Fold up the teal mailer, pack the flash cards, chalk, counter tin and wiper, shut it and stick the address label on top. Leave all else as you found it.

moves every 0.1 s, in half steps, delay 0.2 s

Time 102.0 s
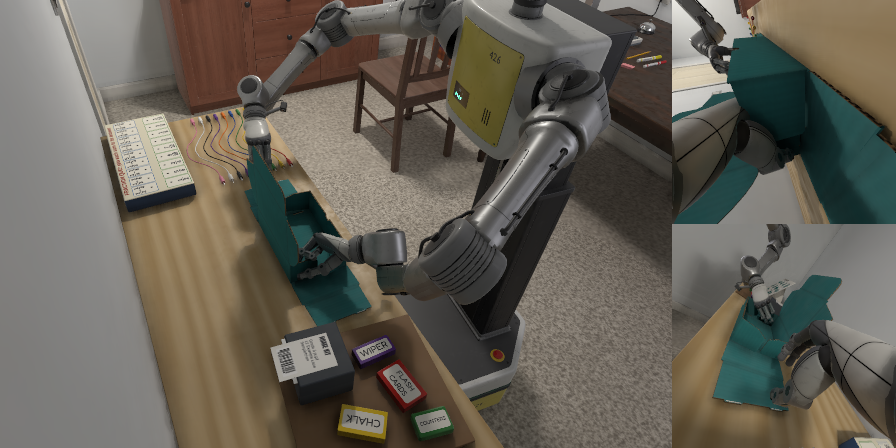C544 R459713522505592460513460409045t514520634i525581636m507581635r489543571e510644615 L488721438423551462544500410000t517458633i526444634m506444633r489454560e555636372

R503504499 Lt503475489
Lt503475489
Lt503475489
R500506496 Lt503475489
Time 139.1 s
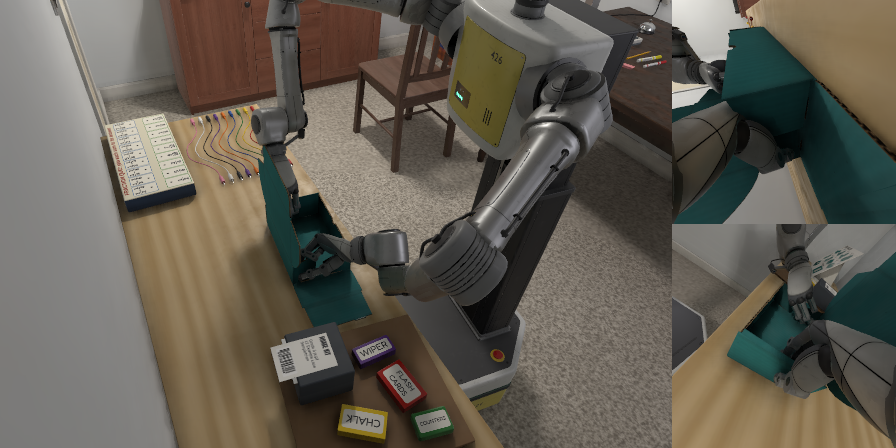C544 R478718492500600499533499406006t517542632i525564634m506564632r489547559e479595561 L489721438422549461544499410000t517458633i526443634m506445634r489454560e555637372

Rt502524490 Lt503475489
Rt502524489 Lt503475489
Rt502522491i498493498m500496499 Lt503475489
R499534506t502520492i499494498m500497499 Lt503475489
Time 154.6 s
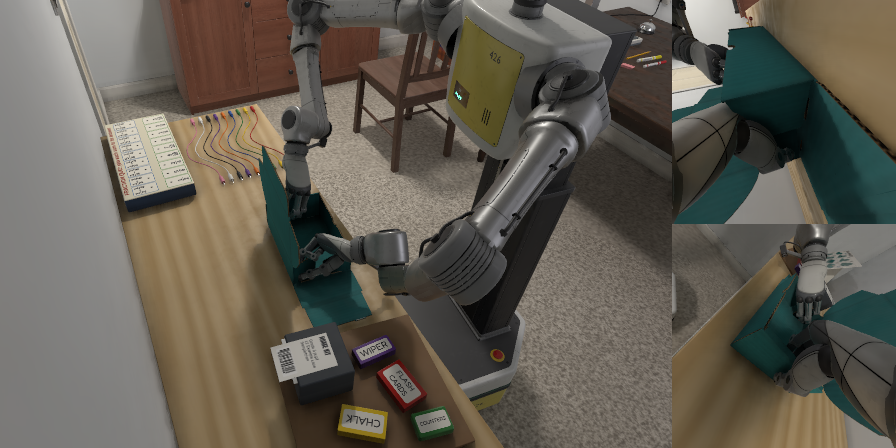C544 R479719492467594490529500404013t518544633i525573634m507572633r489545561e490626595 L489721438422549461544499410000t517458633i526443634m506446633r489454560e555637372

Rt500526488 Lt503475489
Rt500526488 Lt503475489
Rt500526488i501500500 Lt503475489
Rt500526488 Lt503475489
Rt500526488 Lt503475489
R506496490496498500500t500526488i499497499m500499500 Lt503475489
R507496492492498498500t500526488 Lt503475489
R506496494492496498500t499525489 Lt503475489
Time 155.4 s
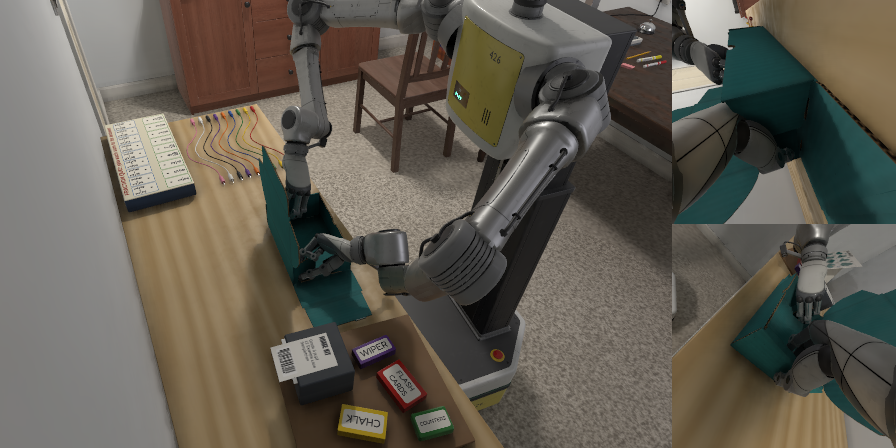C544 R479719492467594490529500404012t518544633i526573634m507572633r489547560e490626595 L489721438422549461544499410000t517458633i526443634m506446633r489454560e555637372

R505496496492496498500t499524489 Lt503475489
R505498496489496496500t499523489m500498499 Lt503475489
R505498496486496496500t499525489i499494499m500494499 Lt503475489
R505496496486496496500t498524489 Lt503475489
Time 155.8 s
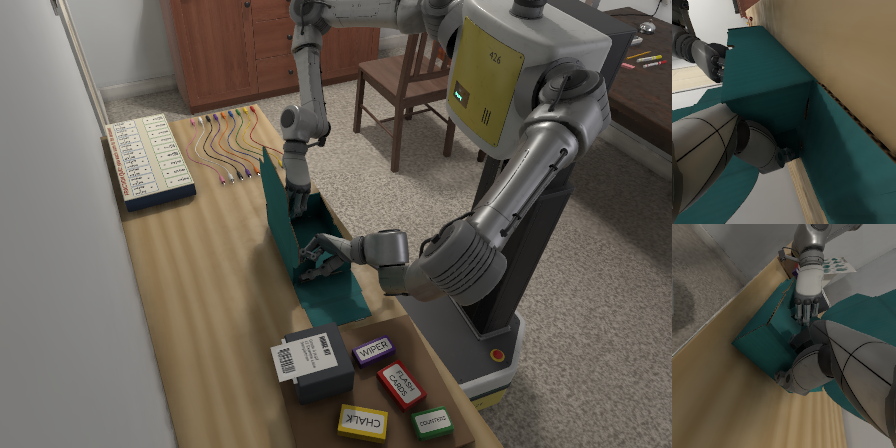C544 R479718493469594484531495405010t518546632i525572633m507572633r489547560e492628599 L489721438422549461544499410000t517458633i526443634m506446633r489454560e555637372

R505496496486494496500t498524489 Lt503475489
R504496493484494495500t498525489i500495499m500495498 Lt503475489
R504496493484494495500t498525489 Lt503475489
R503496495484494495500t498525488i500496499 Lt503475489
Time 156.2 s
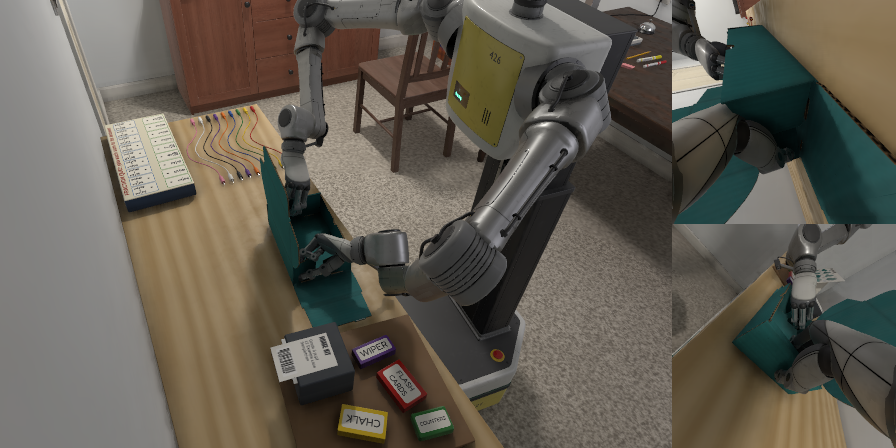C544 R479718493472593476534486407005t518548632i524569633m507570633r489547561e494630601 L489721438422549461544499410000t517458633i526443634m506446633r489454560e555637372

R504496493486494496500t497524488 Lt503475489
R504496493490496497500t497524488 Lt503475489
Rt497523488 Lt503475489
Rt496523489 Lt503475489
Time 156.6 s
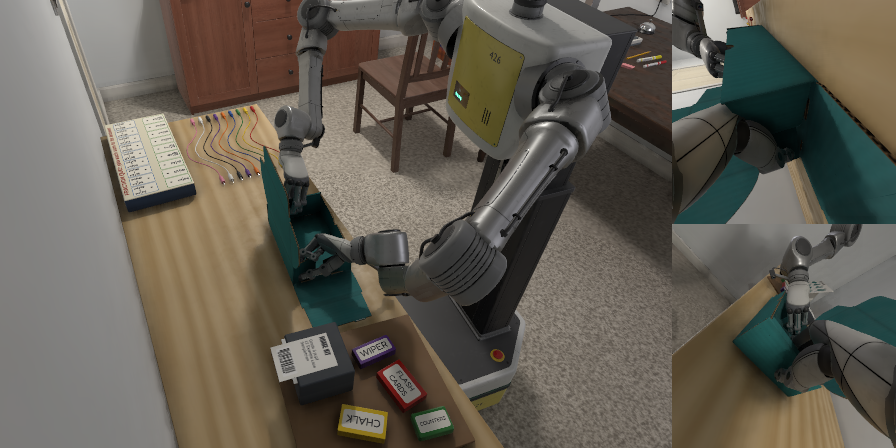C544 R479718494475591466537476410005t518549633i525569634m507570634r489547560e497632604 L489721438422549461544499410000t517458633i526443634m506446633r489454560e555637372

Rt496522489i499494498m499494498 Lt503475489
Rt496522489 Lt503475489
R507498492506504501500t496522489 Lt503475489
R508500495515508502500t495522489i500494498 Lt503475489
R506500494521510501500t495522489 Lt503475489
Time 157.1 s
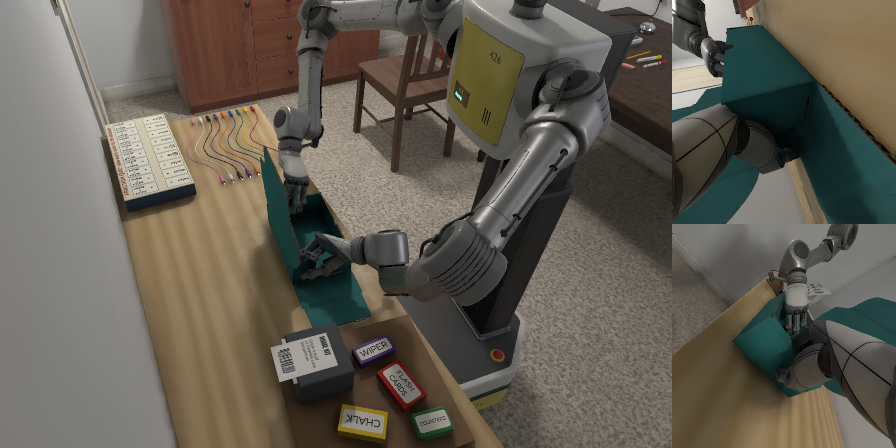C544 R479718494476590465537475411005t518549632i525570634m507571634r489547560e497633604 L489721438422549461544499410000t517458633i526443634m506446633r489454560e555637372

R507498492523508500500t495523489i500493498m500492497 Lt503475489
R505496491523508500500t495523489 Lt503475489
R505498491523508500500t494523489 Lt503475489
R505500491523506500500t494523489i499493498 Lt503475489
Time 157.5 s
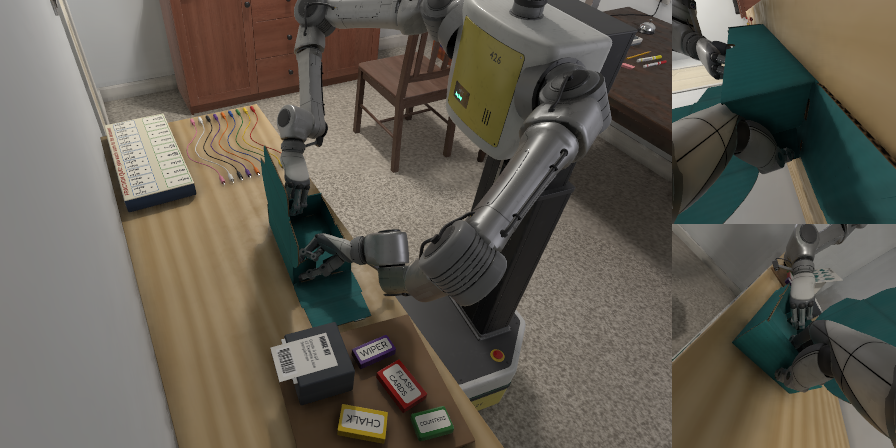C544 R480719494473594481531490406005t519550633i525570634m507571634r489547560e492627599 L489721438422549461544499410000t517458633i526443634m506445634r489454560e555637372

R504504493523506500500t494524489m500493498e468462448 Lt503475489
R503510495515504498500t494524488e478480459 Lt503475489
R504518498t494524488m500494499e490500478 Lt503475489
R503524499t494525488 Lt503475489
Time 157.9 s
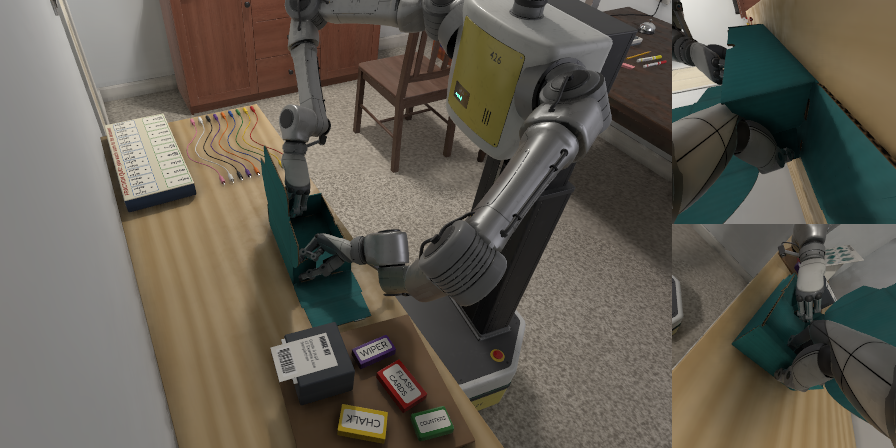C544 R480719494471596496527504404004t518549633i525569633m507570633r489547560e488621592 L489721438422549461544499410000t517458633i526443634m506445634r489454560e555637372

R502530501502502497500t503526487m499492497 Lt503475489
R502530501t503527487i499495499 Lt503475489
R502530501t503527487 Lt503475489
Rt503527487 Lt503475489
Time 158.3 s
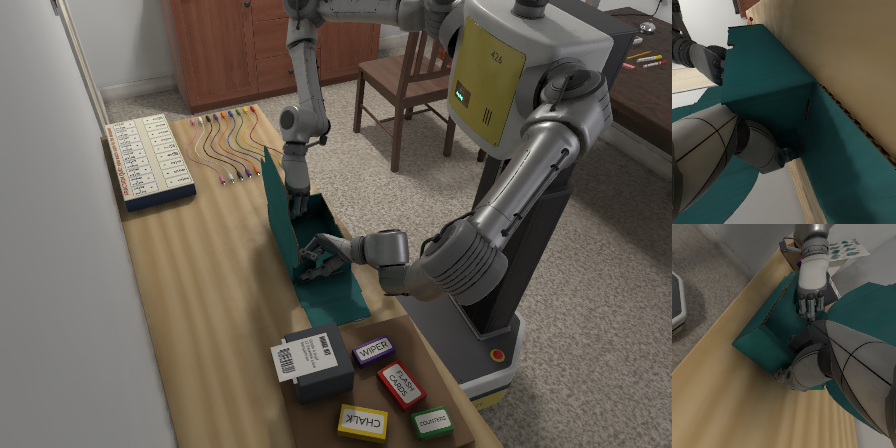C544 R480719493472596497526505404004t518548633i525568633m507569633r489547560e487620590 L489721438422549461544499410000t517458633i526443634m506445634r489454560e555637372

Rt503527487 Lt503475489
Rt503525488i499496499m500494498 Lt503475489
R502532501t502523490i499497500m500495499 Lt503475489
Rt502521491i500498500m500496499 Lt503475489
Rt502519492i500499500m500497499 Lt503475489
Rt502519493 Lt503475489
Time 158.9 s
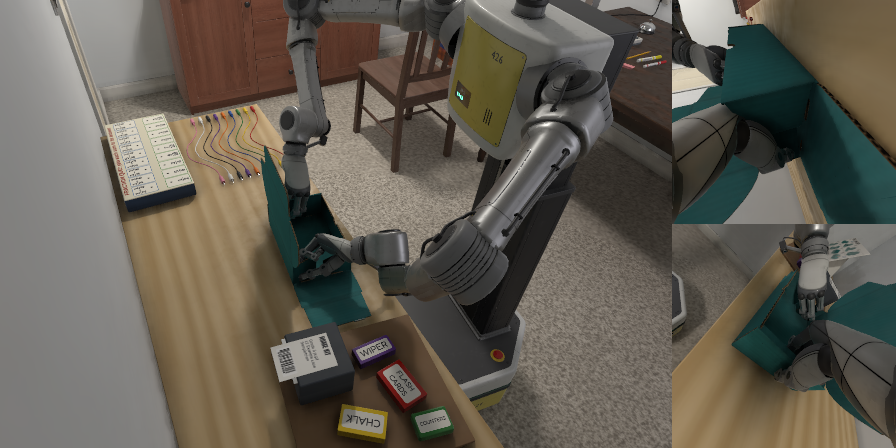C544 R480719493472596498526505404005t518547634i524568634m507569633r489547559e487620590 L489721438422549461544499410000t517458633i526443634m506445634r489454560e555637372

Rt502518493i500500499m500498500 Lt503475489
Rt502518493 Lt503475489
Rt502516493i500501500m500499500 Lt503475489
R502532504t501514495i500502501m500500501 Lt503475489
Rt501512495i500503501m500501500 Lt503475489
Rt501511496 Lt503475489
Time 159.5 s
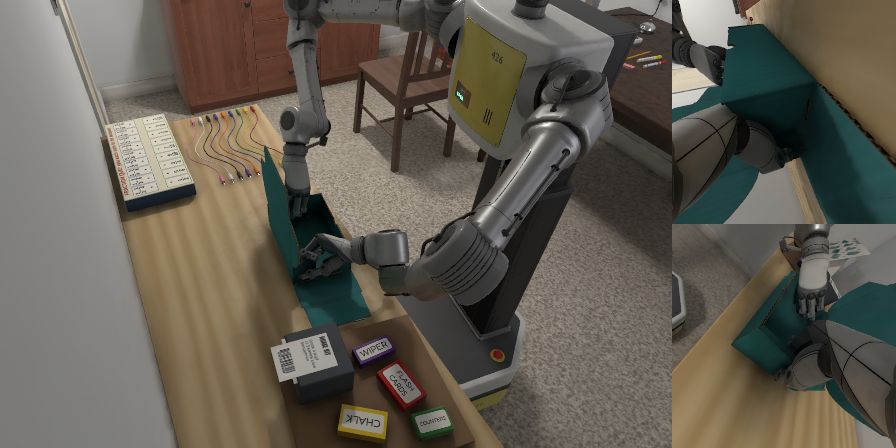C544 R480719493471596498526505404006t518547634i525569633m507569633r489547559e487620590 L489721438422549461544499410000t517458633i526443634m506445634r489454560e555637372

Rt501511496m500501500 Lt503475489
R501532505t501510497i500501501 Lt503475489
Rt501510497 Lt503475489
Rt501510497 Lt503475489
Rt500503498i501502500m500503501r500499504 Lt503475489
Rt498488500i501506500m500507501r501498509 Lt503475489
Rt497483500i501508501m500510502 Lt503475489
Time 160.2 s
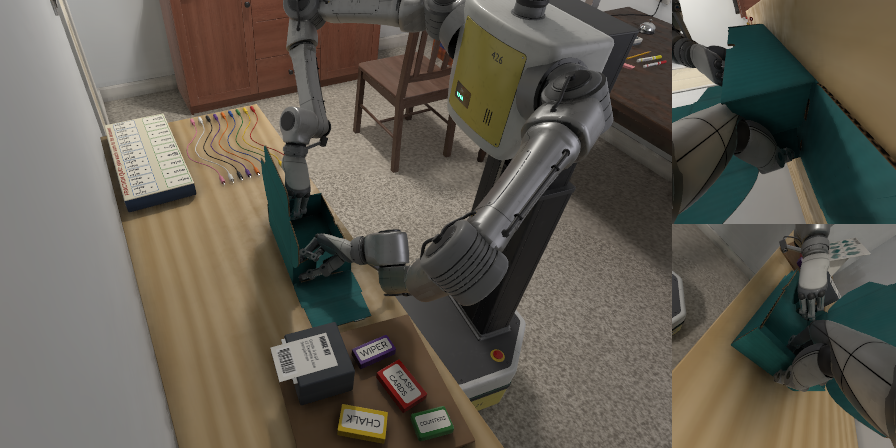C544 R480719493471596497526505404010t518545635i525572635m507570634r489547558e487621590 L489721438422549461544499410000t517458633i526443634m506445634r489454560e555637372

Rt496478500i500507501m500508501r500498512 Lt503475489
Rr500498513 Lt503475489
Rr500499514 Lt503475489
Rr500500514 Lt503475489
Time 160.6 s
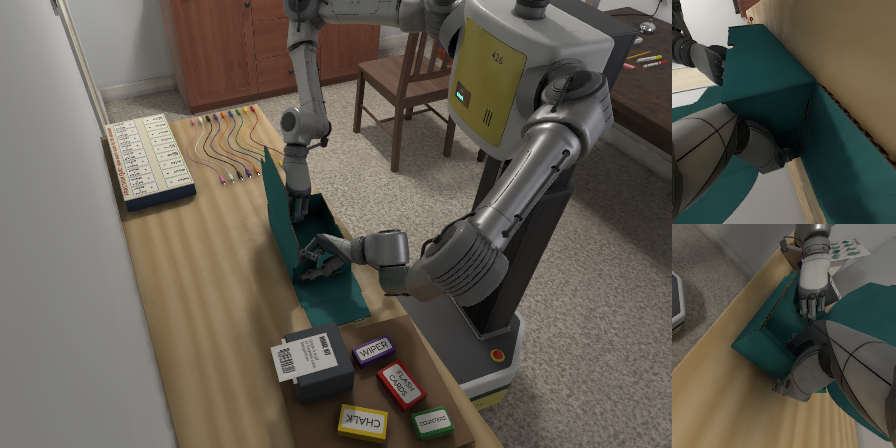C544 R480720492471596497526505404039t514526635i526581636m507581635r489544561e487622590 L489721438422549461544499410000t517458633i526443634m506445634r489454560e555637372

Rr499501513 Lt503475489
Rr499502513 Lt503475489
R497532505r499503513 Lt503475489
R497518505r500503514 Lt503475489
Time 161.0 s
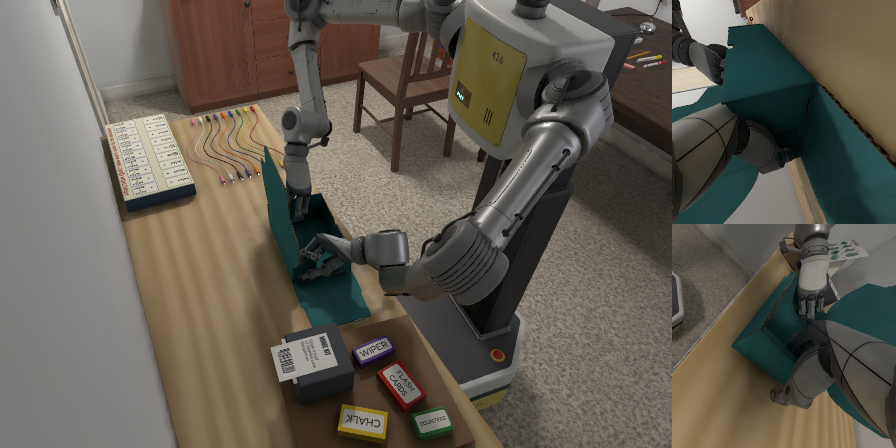C544 R480719493470595496526504404045t514521634i525581636m507581635r489542565e488622591 L489721438422549461544499410000t517458633i526443634m506445634r489454560e555637372

R497500505507500492500r500503514 Lt503475489
R497490501r500503512 Lt503475489
R498480499 Lt503475489
R501460498r500503506 Lt503475489
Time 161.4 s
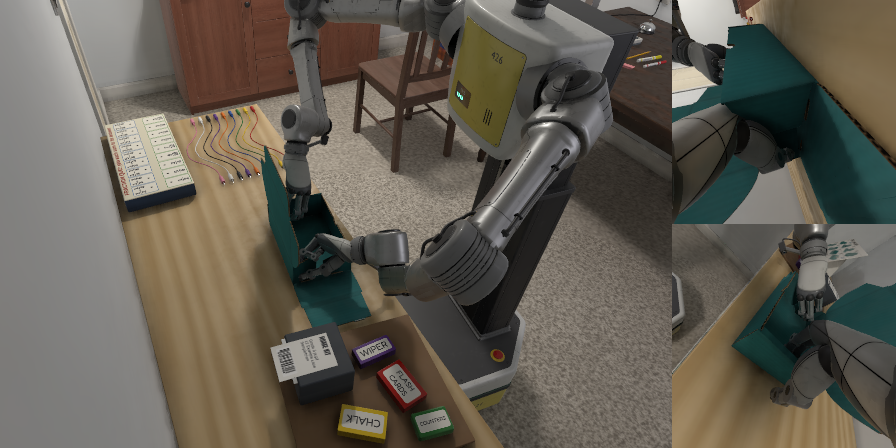C544 R480718494472596498526505404045t514520634i525581636m507581635r489543576e487618590 L489721438422550461544499410000t517458633i526443634m506445634r489454560e555637372

R503440499r500500497 Lt503475489
R505430496501506498500r500499494 Lt503475489
R505430491499512495500r500498493 Lt503475489
R507452485498520492500r500499494 Lt503475489
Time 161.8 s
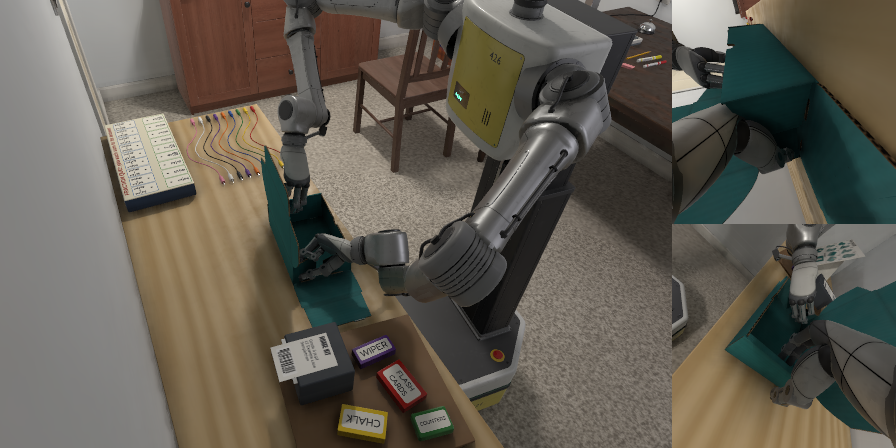C544 R480710494473596499526506404045t514520634i525581636m507581635r489546581e486611590 L489721438422549461544499410000t517458633i526443634m506445634r489454560e555637372

R512480477496526488500r500499496 Lt503475489
R511496474494530487500 Lt503475489
R511498474494532487500 Lt503475489
R513500475496532488500 Lt503475489
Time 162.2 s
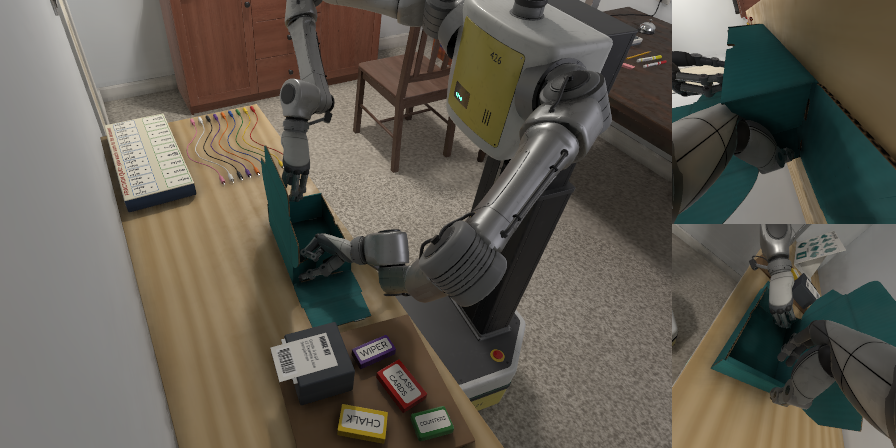C544 R482700490480598500510502401045t514520634i525581636m507581635r489544572e487608591 L489721438422549461544499410000t517458633i526443634m506445634r489454560e555637372

R514500473496532488500 Lt503475489
R511500474496532488500e498534492 Lt503475489
R510498476495530490500e499534490 Lt503475489
R508498484495520492500e500524496 Lt503475489
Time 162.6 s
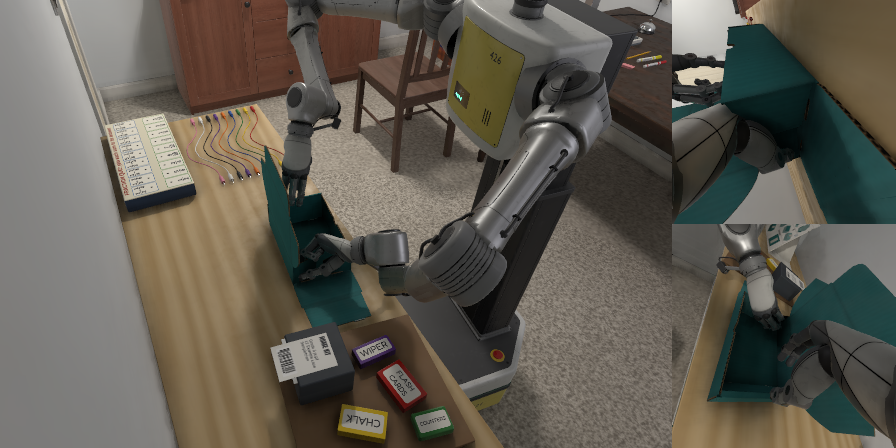C544 R485699484490599501486499401045t514520634i525581636m507581635r489544572e486617590 L489721438422549461544499410000t517458633i526443634m506445634r489454560e555637372

Re501514498 Lt503475489
Lt503475489
Lt503475489
Rt500499500 Lt503475489
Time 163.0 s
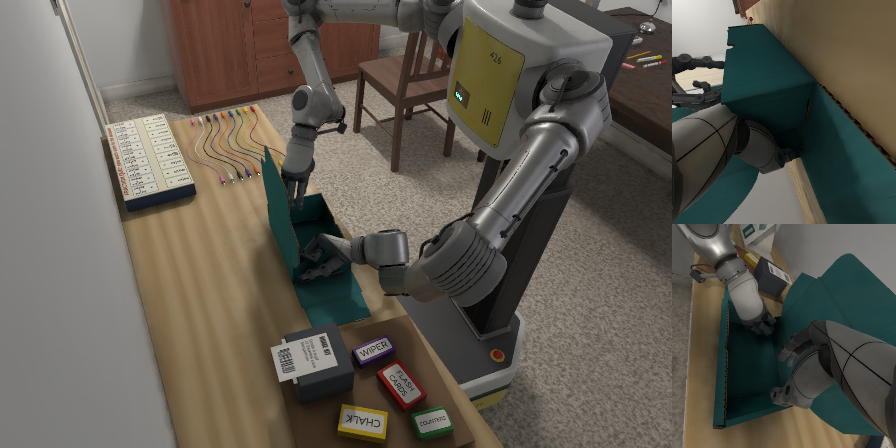C544 R486699482495600499474498403045t514520634i525581636m507581635r489544572e486620589 L489721438422549461544499410000t517458633i526443634m506445634r489454560e555637372

R499502506503488507500t499496500i500503500m500503500 Lt503475489
R494502513505476515500 Lt503475489
R492500516507470519500 Lt503475489
R494500517507470519500t500499500m500501500 Lt503475489
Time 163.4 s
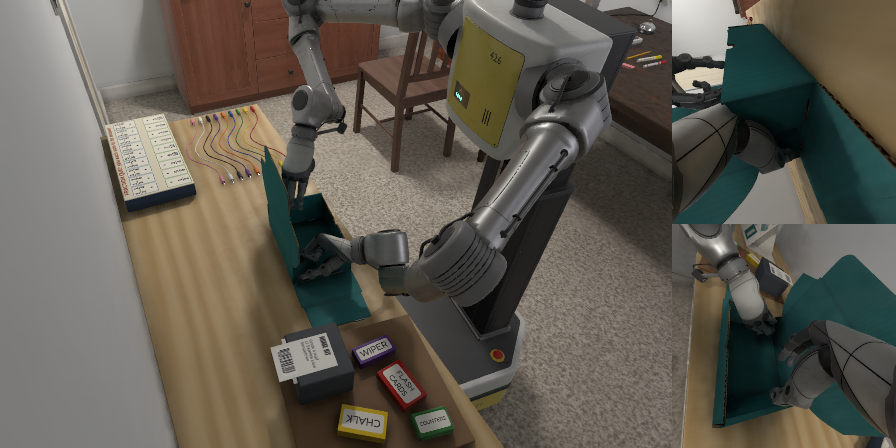C544 R486699483491600500480498402048t513518634i525583636m507583635r489544572e486618590 L489721438422549461544499410000t517458633i526443634m506445634r489454560e555637372

R491500518507470519500 Lt503475489
R493502519509468517500e496464495 Lt503475489
R494506517509468517500e495468492 Lt503475489
R492510516509470517500e495478492 Lt503475489
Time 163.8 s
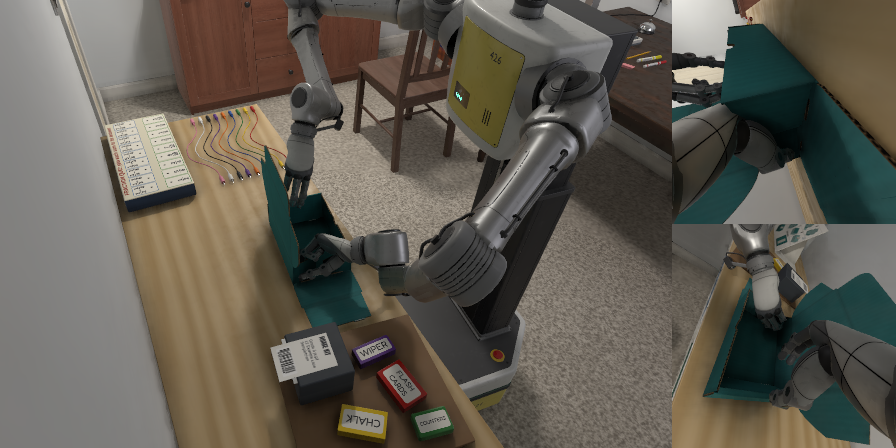C544 R484699487476597502503502400051t513517634i525584636m507584635r489544572e486612590 L489721438422549461544499410000t517458633i526443634m506445634r489454560e555637372

R494528513506478513500e497500493 Lt503475489e502524508
R497546510504486509500 Lt503475489
R499560506502492504500 Lt503475489
R499564502 Lt503475489
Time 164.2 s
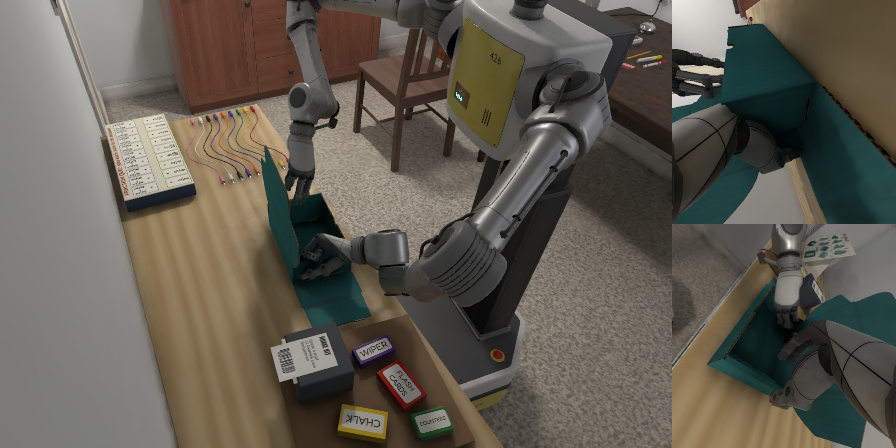C544 R482703490465594501521509403051t513517634i525584636m507585635r489544572e486612589 L489721438422549461544499410000t517458633i526443634m506445634r489454560e555637372

R500556500 Lt503475489
R501546498 Lt503475489
R500526500 Lt503475489
R501510498 Lt503475489
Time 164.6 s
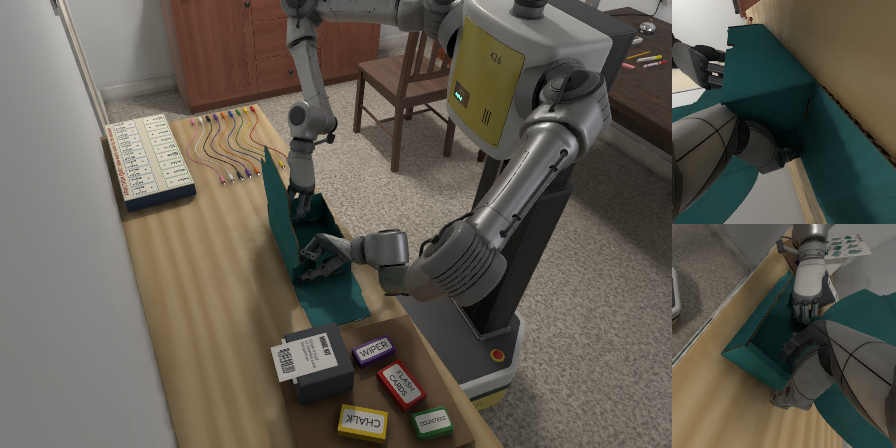C544 R482716490465594501524510403051t513517634i525584636m507585635r489544572e486622588 L489721438422550461544499410000t517458633i526443634m506445634r489454560e555637372

Lt503475489
Lt503475489
Lt503475489
Lt503475489
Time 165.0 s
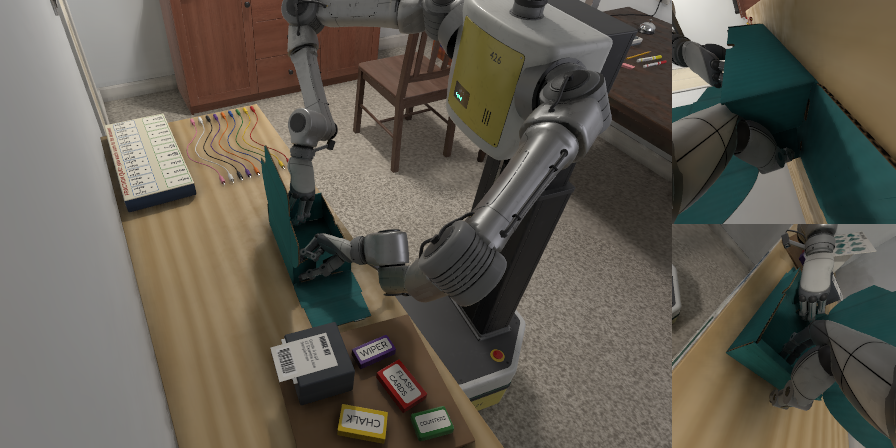C544 R482718490465594501524509403051t513517634i525584636m507585635r489544572e486623588 L489721438422549461544499410000t517458633i526443634m506445634r489454560e555637372

Lt503475489
R499498502 Lt503475489
Lt503475489
Lt503475489
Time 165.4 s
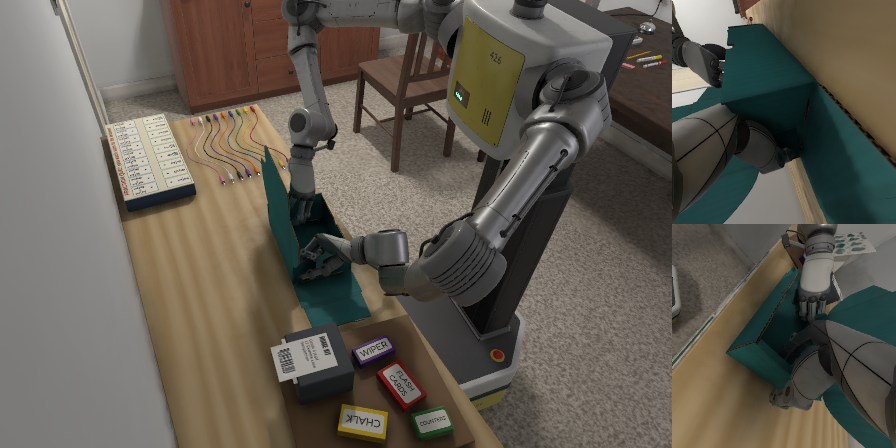C544 R482718490465594500523509403051t513517634i525584636m507585635r489544572e487623588 L489721438422549461544499410000t517458633i526443634m506445634r489454560e555637372

Lt503475489
Lt503475489
Rt501504500i500496500m500497500 Lt503475489
Rt501506500i500494500m500495500 Lt503475489
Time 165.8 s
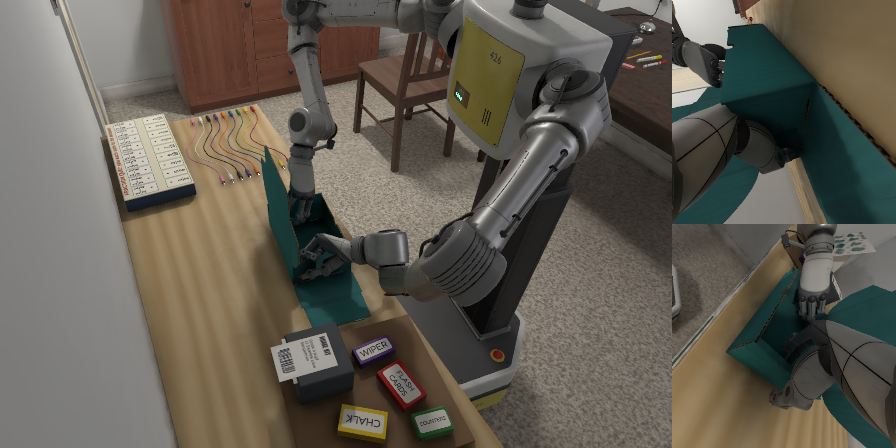C544 R481718490465594500523509403051t513517634i525584636m507585635r489544572e487623588 L489721438422550461544499410000t517458633i526443634m506445634r489454560e555637372

Ri500494500m500495500 Lt503475489
Rt501505500i500499500m500495500 Lt503475489
Rt501504500i500500499m500495500 Lt503475489
Rt501504500m500495500 Lt503475489
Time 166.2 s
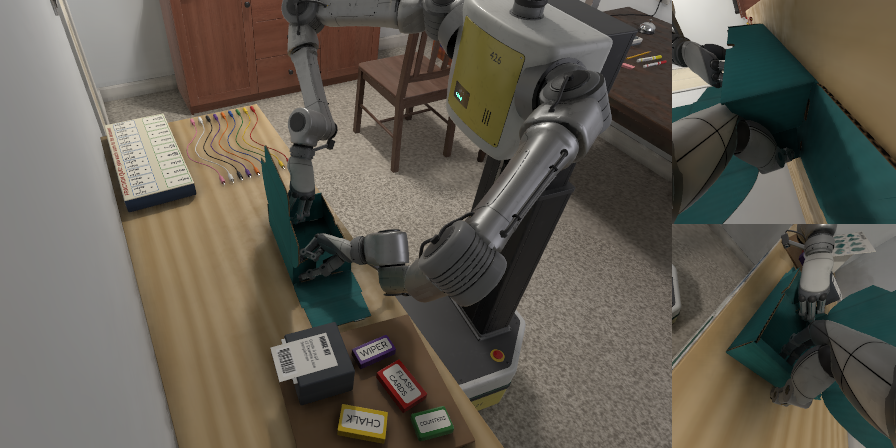C544 R481718490465594500524509403042t514522634i526580636m507580635r489544572e487623588 L489721438422549461544499410000t517458633i526443634m506445634r489454560e555637372

Rt501504500m500499500 Lt503475489
Rt501504500 Lt503475489
Rt501504500 Lt503475489
Rt501504500 Lt503475489
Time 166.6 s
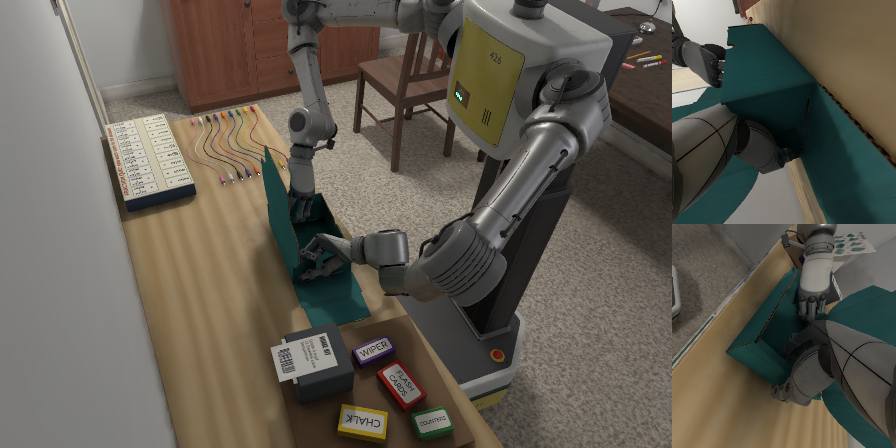C544 R481718490465594500524509403035t515527634i526580635m507577636r489544572e487623588 L489721438422550461544499410000t517458633i526443634m506445634r489454560e555637372

Rt501504500 Lt503475489
Rt501504500 Lt503475489
Lt503475489
Rt500507498i500496500m500495499r500500499 Lt503475489
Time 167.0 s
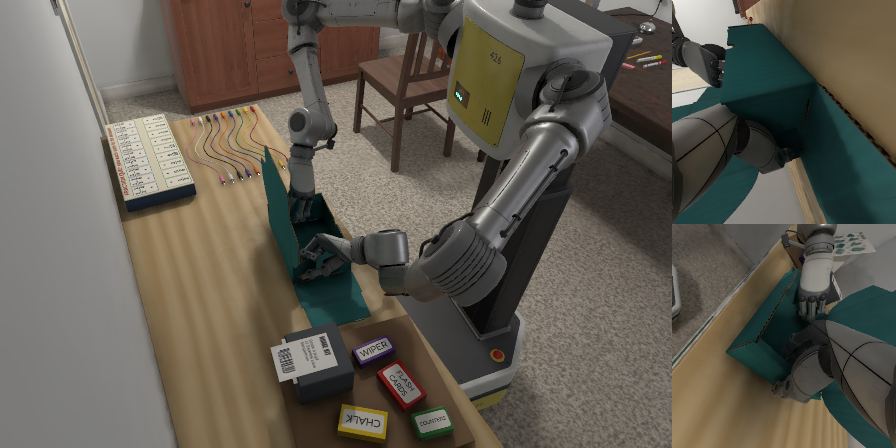C544 R481718490465594500523509403031t515532634i526580635m507577636r489544572e487623588 L489721438422549461544499410000t517458633i526443634m506445634r489454560e555637372

Rt501518494i499491499m499489497r500500497 Lt503475489
Rt503528489i499486497m499484494r500500497 Lt503475489
Rt502526489m499488495r500500497 Lt503475489
Rt502527489i499492498m500491497r500500497 Lt503475489
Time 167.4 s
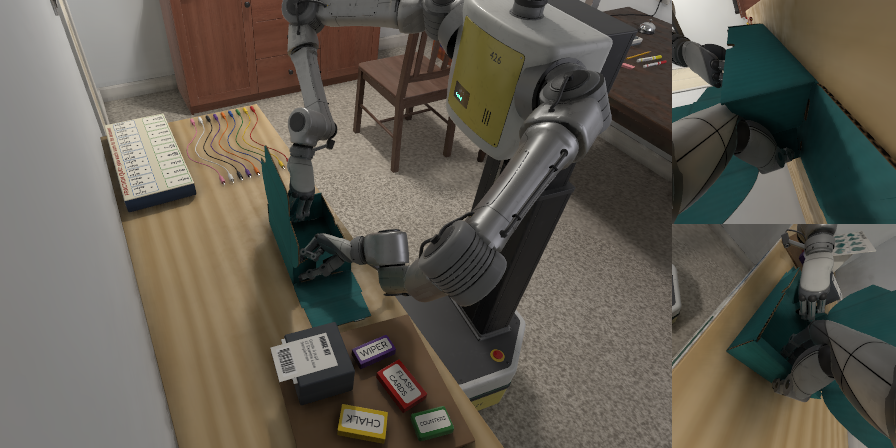C544 R481718491465593501523510403021t516535633i525574635m506571634r489544570e487623588 L489721438422549461544499410000t517458633i526443634m506445634r489454560e555637372

Rt502525490m500495499r500500497 Lt503475489
Rt501524491r500500497 Lt503475489
Rt501524490i500498500m500496499r500501497 Lt503475489
R505498491t501524490r500501497 Lt503475489
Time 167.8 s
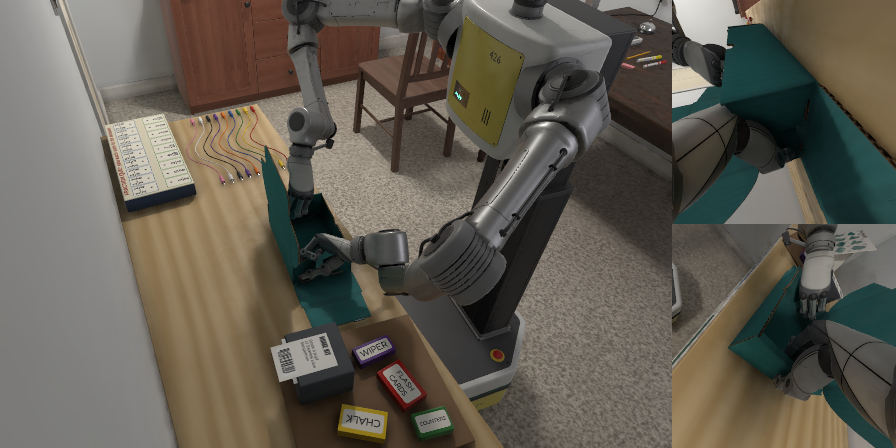C544 R481718492464593501523510403008t517540633i524564632m506564632r489544566e487623589 L489721438422549461544499410000t517458633i526443634m506446634r489454560e555637372

Rt501524490r500501497 Lt503475489
R506498494t500524490r500501497 Lt503475489
R506500494t500523490 Lt503475489
R504500493t500525489i500495498m500493498r500501499 Lt503475489
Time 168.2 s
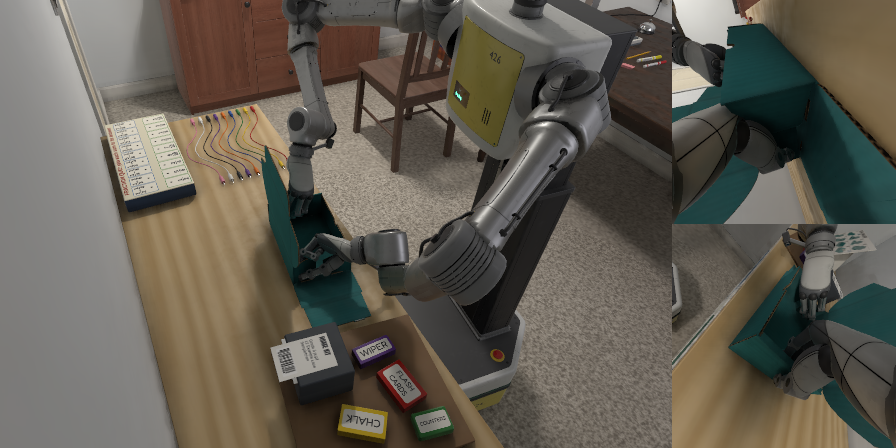C544 R481718492464593501523510403006t517542632i524563633m506564633r489545562e487623589 L489721438422549461544499410000t517458633i526443634m506445634r489454560e555637372

R503500495t500525490r500501499 Lt503475489
Rt500524490 Lt503475489
R505500496t500524490 Lt503475489
Rt499524490 Lt503475489
R503500495500500500500t499524490 Lt503475489
Rt499524490 Lt503475489
Rt499523489 Lt503475489
R503500495497498498500t499523489i499495498 L501514498498502508500t503475489
R502500497490496497500t498523489 L501512498499502506500t503475489
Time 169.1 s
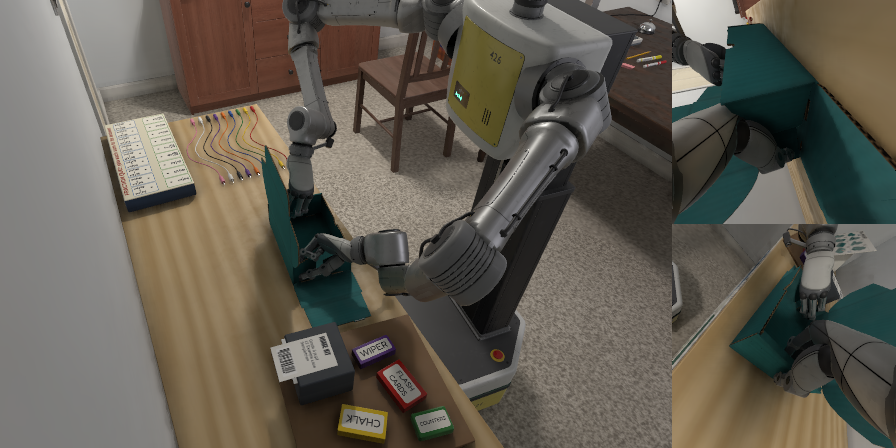C544 R481718492464593501523510403005t517543633i525563632m507564634r489546560e487623590 L489721438422549461544499410000t517458633i526443634m506445634r489454560e555637372

R503500499486496496500t498523489 L501508498499500502500t503475489
R502500501486494496500t498523490m499493498 L501506498500500500500t503475489
R502500501484494495500t498522490i499494498 L500504500501500498500t503475489
R502500501484494495500t497522490 L500502500502500497500t503475489
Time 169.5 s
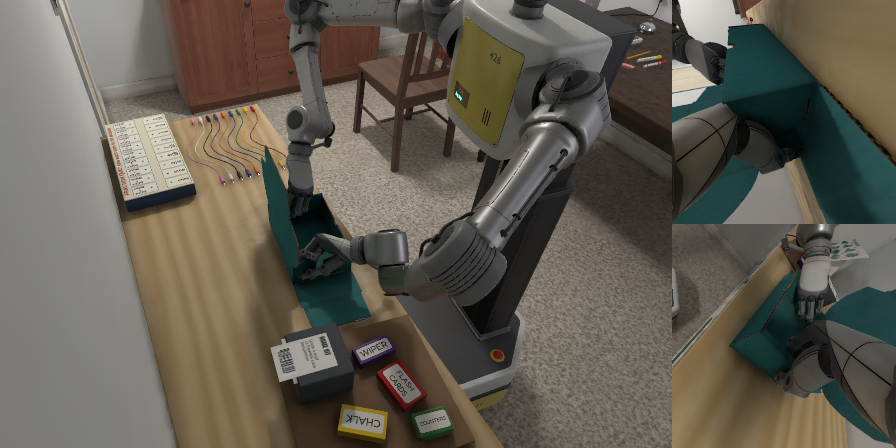C544 R481718493466594494526503403004t518544632i525564632m507564634r489546560e490625594 L489721438423551461544498410000t517458633i526443634m506445634r489454560e555636372

R502500501483494497500t497523490i499492497m500491496 L500500500501500494500t503475489
R499500502483496497500t497523490 L498498499502500492500t503475489
R498500503484496495500t497522490i499491497 L500496500t503475489
R500500504484494495500t496521491m499490496 L502498501502502497500t503475489
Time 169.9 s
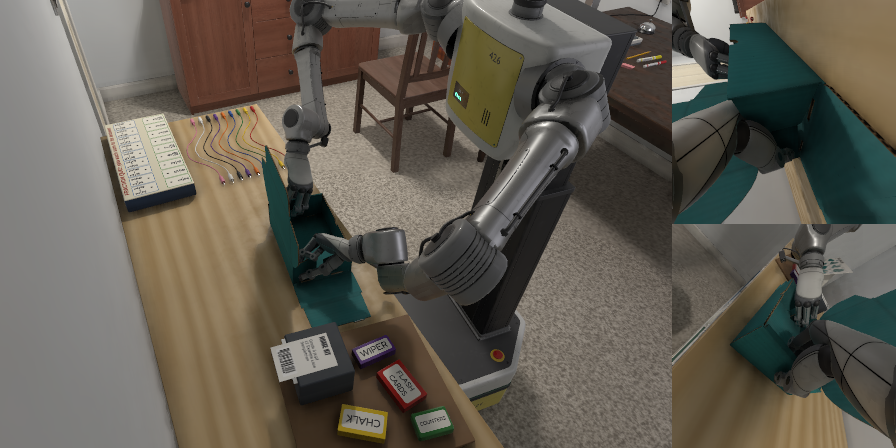C544 R481718493470593481530491405004t518545632i525564633m507565635r489546560e494629601 L489721438425554462544498410000t517458633i526443634m506445633r489454560e555634371

R500498504485494498500t496520491 Lt502475489
R501498505485494498500t496520491i498489496 L502498501500500500500t502475489
R502500504488496497500t496520491m499488495 Lt503475489
R502500501t495520492 Lt502475489
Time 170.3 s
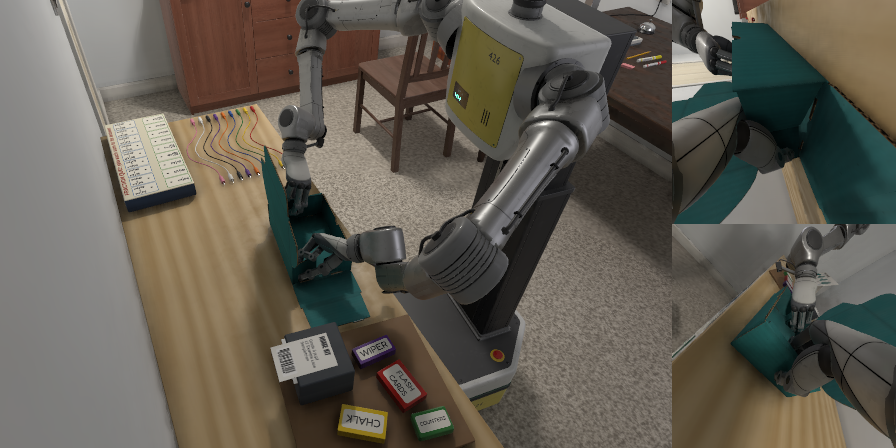C544 R480718493473592470534480408004t518546632i525565633m507566635r489546560e498633605 L489721438426556463543498410000t517457633i526443634m506445634r489454560e555633371

Rt495519492 Lt502476489
Rt495519492i499488496 Lt502476489
Rt494519491 Lt502476489
Rt494519491 Lt502476489
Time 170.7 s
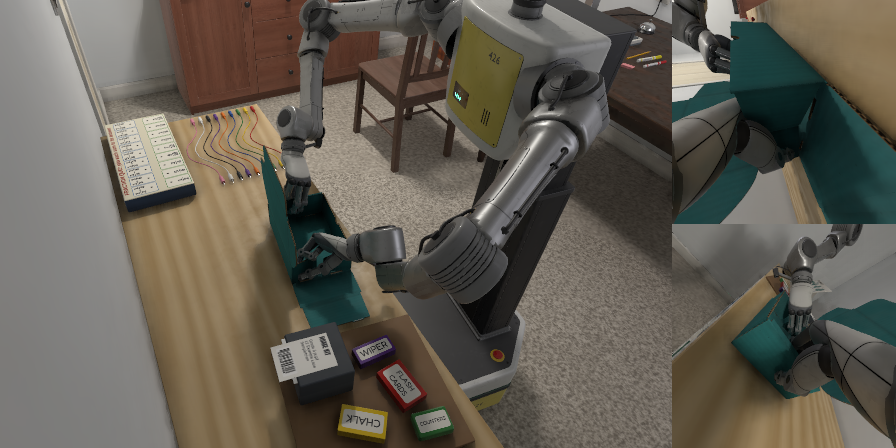C544 R480718493475591466535476409004t518546632i525565634m507566636r489546560e498634606 L489721438426556463544498410000t517457633i526443634m506445634r489454560e555633371

Rt494519491 Lt502475489
Rt494520491 Lt502475489
R503498499t494519492 Lt502476489
Rt493519492 Lt502476489
Rt493519491 Lt502476489
Rt493520491 Lt502476489
Rt493519491 Lt502476489
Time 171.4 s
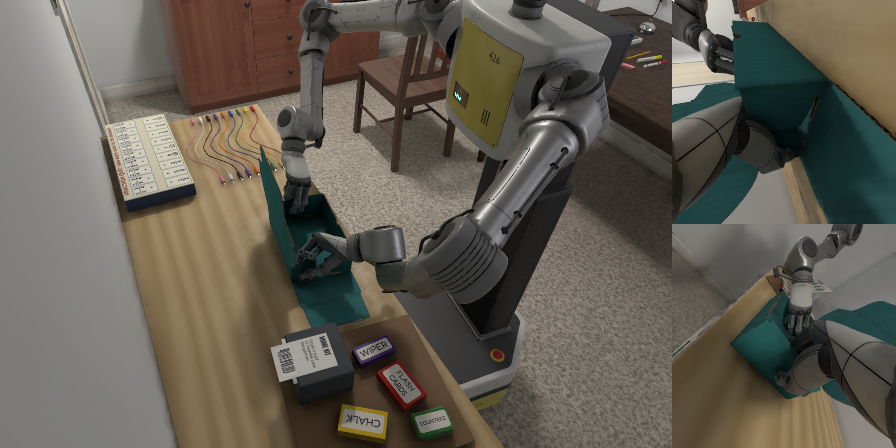C544 R480718493475591466535476409004t518545632i525565634m507565635r489546560e499634606 L489721438426556463544498410000t517457633i526443634m506445634r489454560e555633371

R503498499507504500500t492519492 Lt502476489
R503498499518508501500t492519492i498488495 Lt502476489
R504498498523508500500t492519492 Lt502476489m500510494
R504498498525508501500t492520492 Lt502476489
R502500497525510501500t492520491m500489495 Lt502476489
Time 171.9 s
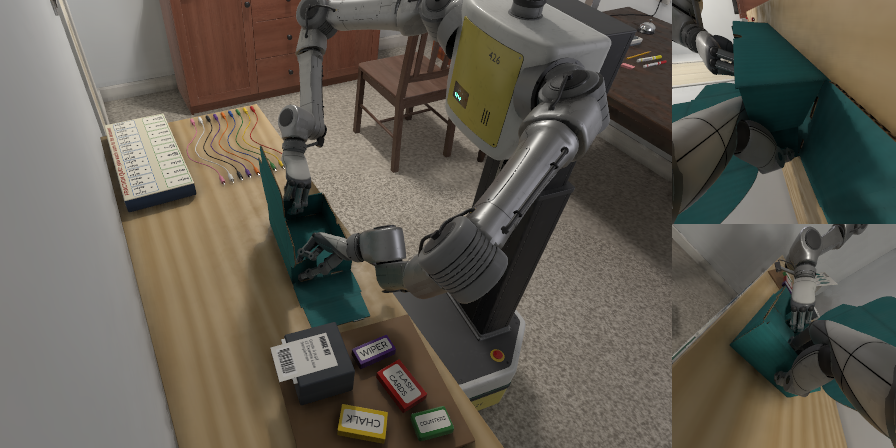C544 R480718493473594477531486406004t518544633i525564633m506565635r489546560e494629602 L489721438426556463544498410000t517457633i526443634m507445634r489454560e555633371

R502502497525508501500t492520491 L502500501t503476489
R501508498522506499500t492521491 Lt503476489
R503514499517504499500t492521491m499490496 Lt503476489
R501522503511504497500t492522490m499491497 Lt503476489m497511494
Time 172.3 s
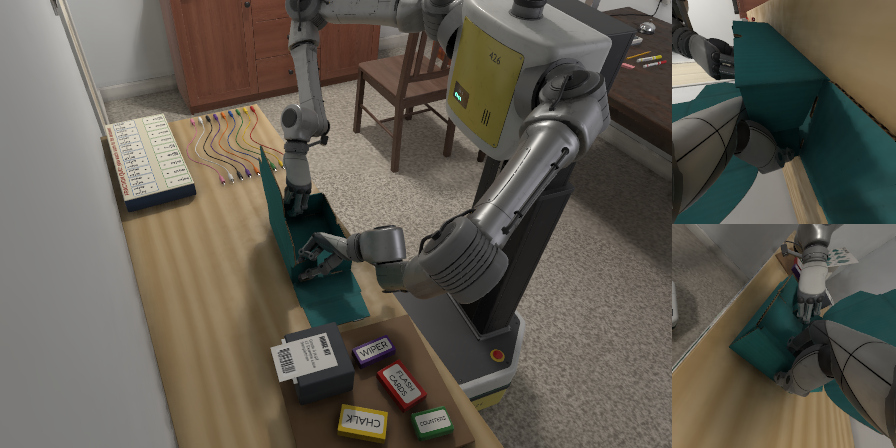C544 R480718493471596493526501404004t518544633i525563633m507564634r489546560e489622595 L489721438426556463544498410000t517457633i526443634m509445634r489454560e555633371

R501530505t492522490 Lt503476489
R500530507t503526488i499494498m499489495 Lt503476489
Rt503526488i499494499 Lt503476489
Rt503526488 Lt503476489
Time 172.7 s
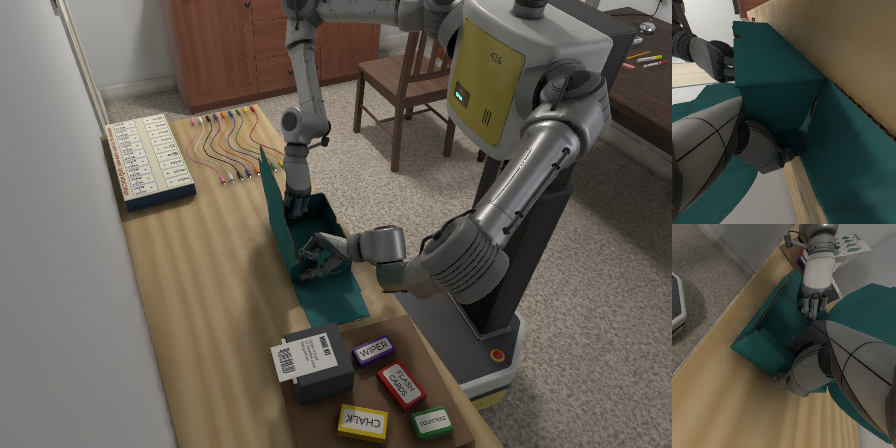C544 R481720493472596499525506403004t517543633i525562632m507564634r489547559e486620589 L489721438426556463544498410000t517457633i526443634m507444634r489454560e555633371

Rt503526489 Lt503476489
Rt502524490i499494498m500490496 Lt503476489
R501524505t502521492i499496499m500491497 Lt503476489
Rt502519492i500497499m500492497 Lt503476489
R500524507t502518493m499493498 Lt503476489
